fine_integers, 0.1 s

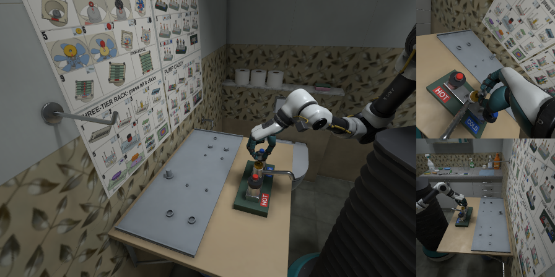R 368 -308 167, 1 0 -100, 97 -25 1, 16, tips 16 30 124, 24 63 125, 6 61 125, -10 43 56, -22 42 51. Base. Camera 641 253 638, -13 -83 -55, -98 17 -3
36822,-30819,16681,24815,19159,129,1644,1567,3036,12374,2363,6261,12530,591,6099,12526,-1005,4339,5571,-2192,4180,5055,0,0,0

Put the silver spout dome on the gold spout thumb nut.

36791,-30722,15553,24919,19067,8,175,1638,4314,11982,2246,5561,12327,578,5442,12289,-1017,4363,5558,-2153,4181,5048,-5,19,2
